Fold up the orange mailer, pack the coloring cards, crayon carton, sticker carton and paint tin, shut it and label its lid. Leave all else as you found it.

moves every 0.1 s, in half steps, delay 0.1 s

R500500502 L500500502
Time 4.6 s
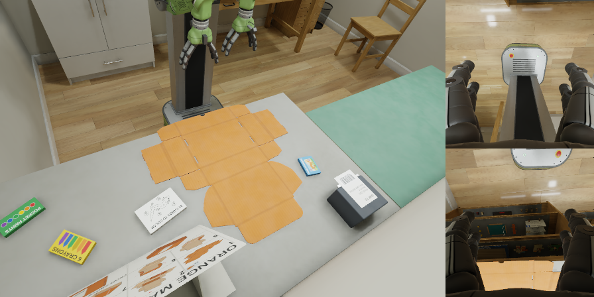C552 R491651481500600500590500544126t518426647i518574647m482574647r482426647e452616542 L536651514500600500410500456126t518574647i518426647m482426647r482574647e543616585

R500494502 L500494502
R500480500e500480500 L500480502e500482500
R500468500e500468500 L500468502e500468500
R500464502e500466500 L500464500e500464500
R500474502e500476500 L498476500e500474500
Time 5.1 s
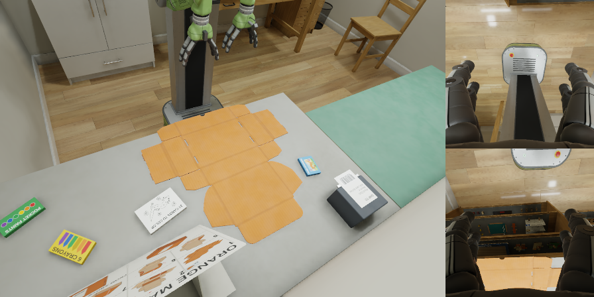C552 R491645481500600500590500544126t518426647i518574647m482574647r482426647e452610542 L536645514500600500410500456126t518574647i518426647m482426647r482574647e543610585

L498490502e500488500
L500498502
hold
hold
hold
B502497500
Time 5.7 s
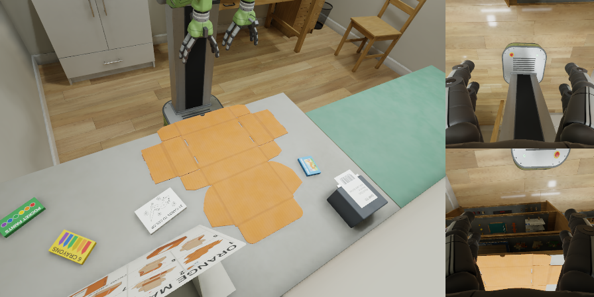C552 R491644481500600500590500544126t518426647i518574647m482574647r482426647e452609542 L536644514500600500410500456126t518574647i518426647m482426647r482574647e543608585

B508492501
B516484502
R497502494 B522476502
B528469502
B535464503
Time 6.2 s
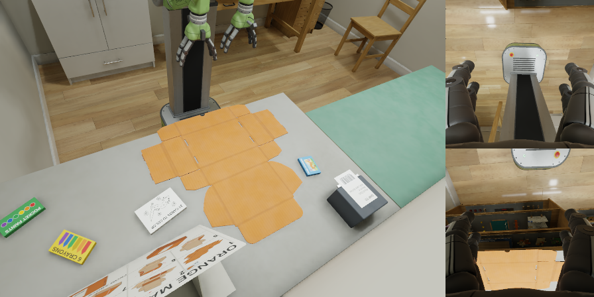C552 R487643469500600500589500545126t518426647i518574647m482574647r482426647e447609529 L531643502500600500411500455126t518574647i518426647m482426647r482574647e538608573

B539459504
B542456504
B545453504
B546452504
B545452504
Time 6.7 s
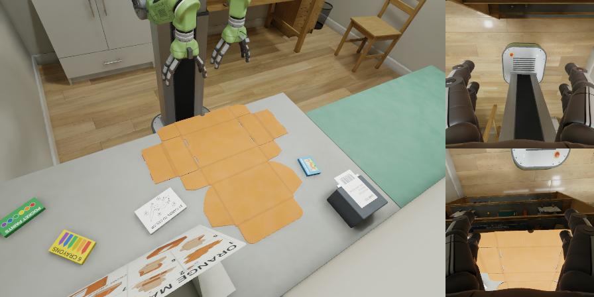C552 R478643440500600500589500546126t518426647i518574647m482574647r482426647e439609503 L522643473500600500411500454126t518574647i518426647m482426647r482574647e529608548

B544454504
L500498502 B542456504
B539459504
B534464503
B528470503
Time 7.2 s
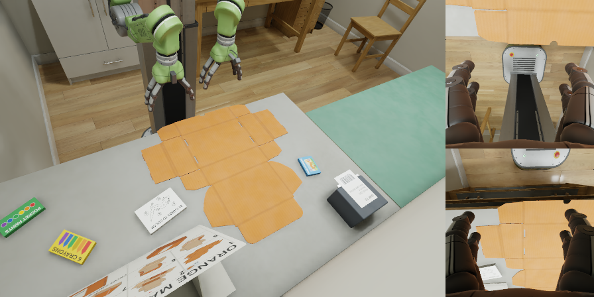C552 R467644405500600501588500548126t518426647i518574647m482574647r482426647e427609465 L511644439500600500412500452126t518574647i518426647m482426647r482574647e516608512

B522477502
B515484501
B508492501
hold
hold
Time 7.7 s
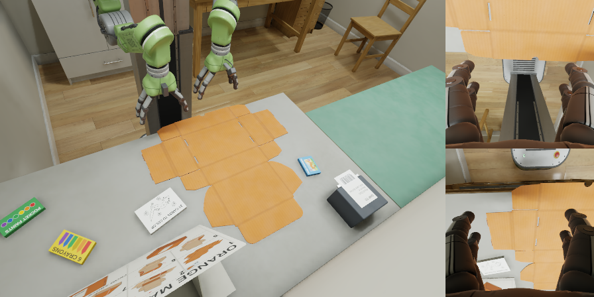C552 R465644395500600500588500548126t518426647i518574647m482574647r482426647e424608455 L508643430500600500412500452126t518574647i518426647m482426647r482574647e513608502

hold
hold
hold
L498500498
hold
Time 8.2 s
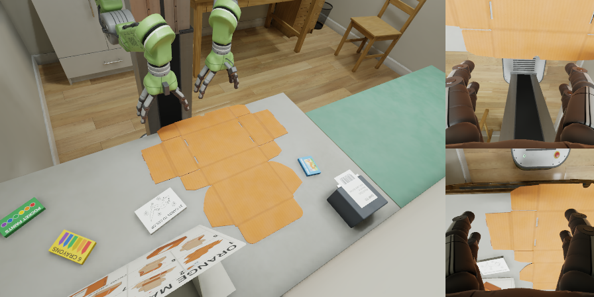C552 R465644396500600500588500548126t518426647i518574647m482574647r482426647e424609455 L509644430500600500412500452126t518574647i518426647m482426647r482574647e513608502

hold
hold
hold
hold
hold
hold
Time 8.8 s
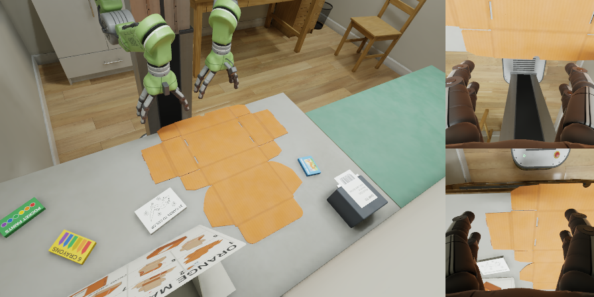C552 R465643396500600500588500548126t518426647i518574647m482574647r482426647e424609455 L509644430500600500412500452126t518574647i518426647m482426647r482574647e513608502

hold
hold
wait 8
R528538478493462507500t500503500i500498500m500498500r500502500 L548516480490470501500t500497500i500503500m500503500r500497500
R552570452489422517500t500508500i500492500m500492500r500508500e516526477 L596534460480440502500t500492500i500509500m500509500r500491500e497562488
R543552419494404528500t500512500i500488500m500488500r500512500 L615536449484426503500t500488500i500512500m500512500r500488500e502542472
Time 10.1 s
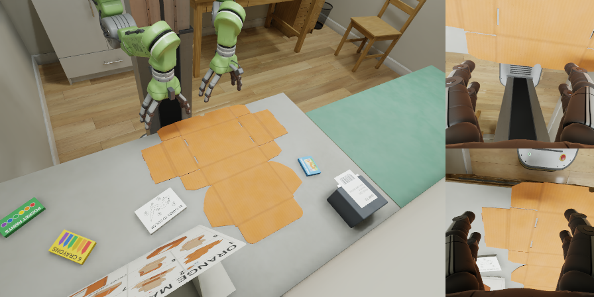C552 R470651391494600495570507571125t518430647i518570647m482570647r482430647e427611450 L519647426500600493425495434124t518570647i518430647m482430647r482570647e513615501

R519516393503400534500t500510500i500489500m500489500r500511500e533480463 L617528447494416503500t500489500i500511500m500511500r500489500e512514449
R498488375515400539500t500508500i500489500m500489500r500510500e577492398 L621520448508408505500t500492500i500511500m500511500r500489500e527488420
R491482369525402542500t500506500i500489500m500489500r500511500e582480384 L621516450518406505500t500494500i500511500m500511500r500489500
R501492370531404541500t500505500i500489500m500489500r500511500 L618510454522410506500t500495500i500511500m500511500r500489500
R509512386533412537500t500505500i500489500m500489500r500511500 L614510455522418504500t500494500i500511500m500511500r500489500
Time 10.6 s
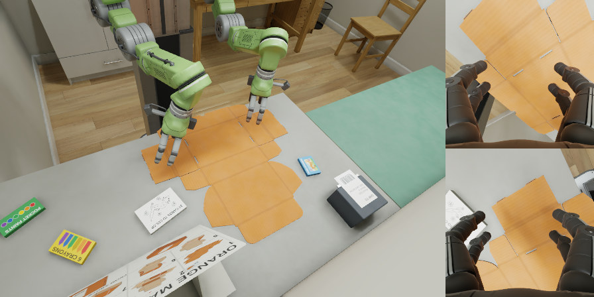C552 R471652362468594494491503600095t518443647i518554647m482554647r482446647e443606430 L548653413499600500491500400095t518557647i518446647m482446647r482554647e519614484

R510512429522442524500t500507499i500489496m500489496r500511496 L616510459520424502500t500493500i500511496m500511496r500489496
R504500474505476508500t500508499i500489492m500489492r500511492 L616510461516430497500t500492500i500511491m500511491r500489491
Rt500509500i500488486m500488486r500512487 L578504476508454497500t500492499i500512485m500512485r500488485
R496494506496500498500t500509496i500490487m500490487r500510487 L529496494500482496500t500491496i500510488m500510488r500490488
Rt500509492i500496493m500496493r500504493 Lt500491492i500504493m500504493r500496493
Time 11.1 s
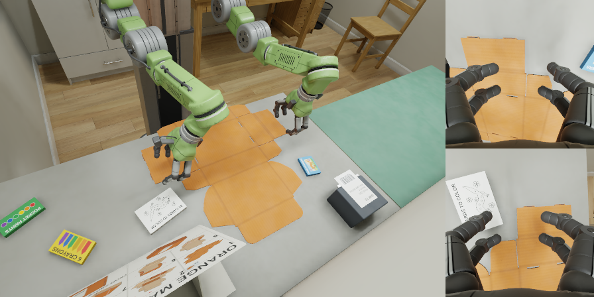C552 R472654349456590493458487590061t518456646i518533634m482533634r482466635e453599416 L575656404493599513547515413061t518544646i518467633m482467633r482533633e538607460

Rt500509489i500498496m500498496r500503496 Lt500491489i500502497m500502497r500498497
Rt500508490i500499499m500499499 Lt500491489i500499500m500499500r500501500
Rt500503495i500499499m500499499r500501499 Lt500492498i500506498m500506498r500494498
Rt500502497 L500502500t500503504i500501500m500501500r500499500
Rt500502497 Lt500501500
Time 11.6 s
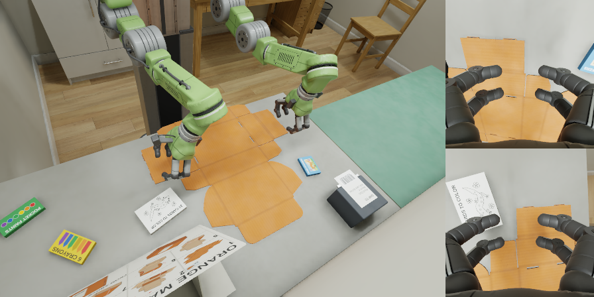C552 R472654349457590493459487590049t518466633i518531631m482531631r482469631e453600415 L575656404494599513547514413045t518532637i518471630m482471630r482529630e537608460

Rt500501501i500497499m500497499r500503499 Lt500498496i500501500m500501500r500499500
R498498504t500499502i500500499m500500499r500500499 Lt500496493i500498500m500498500r500502500
Rt500501499i500501500m500501500r500499500
Rt500502497r500499500 Li500498500m500498500r500502500
R500514504 L498514502
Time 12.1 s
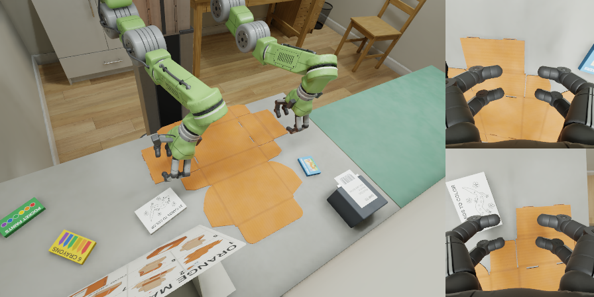C552 R472654349457590493459487590047t518468632i518531630m482531630r482469630e453600416 L574656404494599513547514413046t518531631i518469631m482469631r482531631e537608460

R499548512 L495548508e495522508
R500572520 L493572513
R498574520 L491574513
R499562514 L493560509
R499544510 L496544506
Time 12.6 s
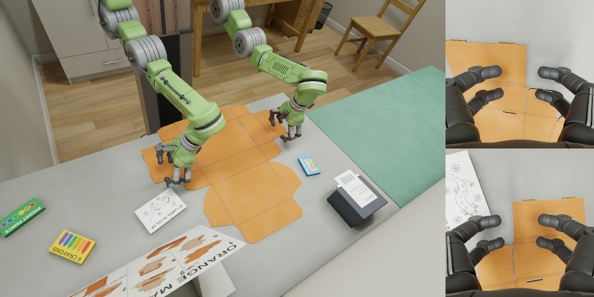C552 R472670353456590493459487590047t518469631i518531630m482531630r482469630e452609418 L573672406493599513547515413046t518531631i518469631m482469631r482531631e536616463

R498526504 L498526504
R498512502
L500500502
Rr500499501
hold
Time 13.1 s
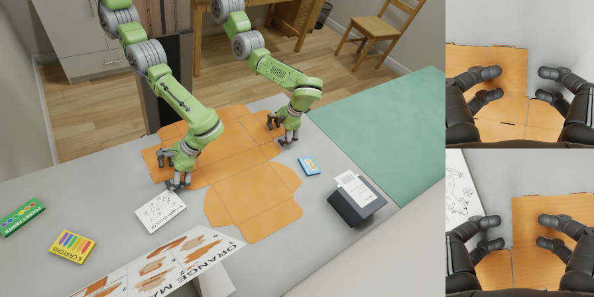C552 R472674353457590493459487590047t518469631i518531630m482531630r482470630e452611418 L573676406494599512547514413046t518531630i518469631m482469631r482531630e535618464

Rr500499502
hold
Rr500498502 L498498504t500501500
hold
L498498504
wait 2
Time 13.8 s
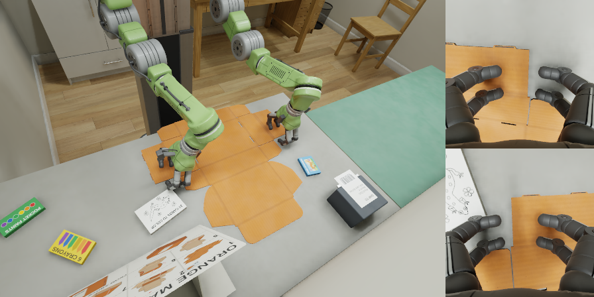C552 R472674353457590493459488590047t518469631i518531630m482531630r482470630e452611418 L573676407494599513547514413047t518531630i518469631m482469631r482531630e535618464

R498504502r500497502 L498502498
R498508502 L498504496
L498504498
R498508504r500496502 L498504500t500500501
L498504500r500501501
Rr500495503
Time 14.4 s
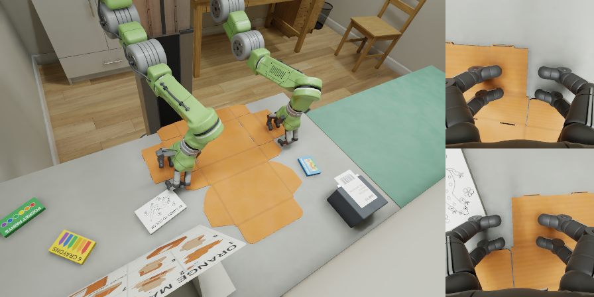C552 R472674353457590492459488590047t518469631i518531630m482531630r482470629e452612418 L573676406494599512547513413045t518530630i518469631m482469631r482530630e535618463

R498506506 L496504502
R497504516 L487502509r500502501
R496504526 L478500518
R491506533r500496503 L476500526t500501501r500502501
R483506539r500498503 L477502534
R476506544r500500503 L476502544
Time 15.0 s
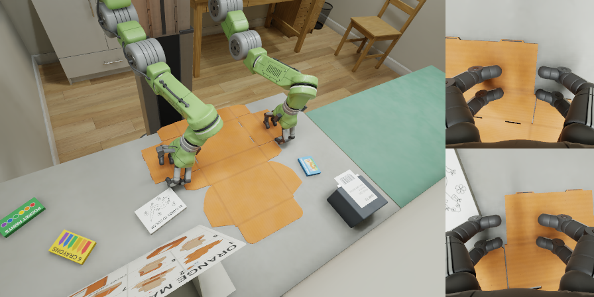C552 R472674356458590492459489590047t518469631i518531630m482531630r482466631e450612422 L569676409494599512547513413046t518531631i518469631m482469631r482532630e532620467

R472506550 L472502552r500500501
R469508554r500503502 L469502554502498500500r500499501
R469508554504498504500 L471502554
R472508546r500504501 L476502548r500498501
R477508538r500504501 L479502540t500500499
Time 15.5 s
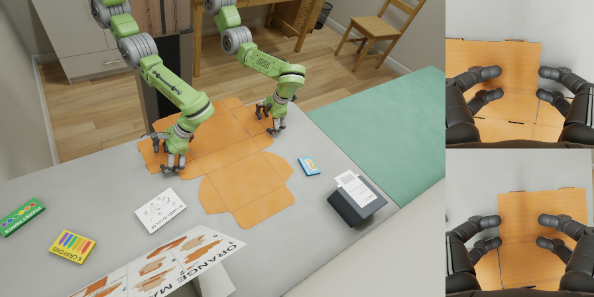C552 R465673370458590491458489590047t518469631i518531630m482531630r482466632e441615434 L562676423494599511548513413047t518532631i518469631m482469631r482532631e524623481

R479508534r500504500 L481502533r500498500
R481508531r500504500 L486502529t500501500i500501500m500501500r500499500
R488506519 L490502519502498502500t500498500i500505499m500505499r500496499
R493506509502498502500 Lt500499500i500500501m500500501r500500499
L498500502502500500500i500499500m500499500r500501500
